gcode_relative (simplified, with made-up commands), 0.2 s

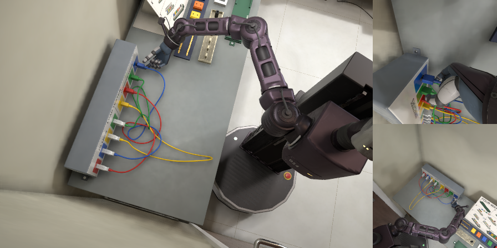R 99 -676 892, 97 -26 -1, -1 2 -100, 21, tips 12 19 105, 11 68 106, 6 36 63, -8 33 56, -18 33 50. Base. Camera 474 -285 1915, -26 -11 -96, -59 80 6

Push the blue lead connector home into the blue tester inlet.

G91 G1 X2.4 Y-5.9 Z5.4 A-0.2 B0.0 C-0.1 S7.8
M100 (index) 0.4 -3.0 -0.7
M100 (base) -0.1 0.3 0.0
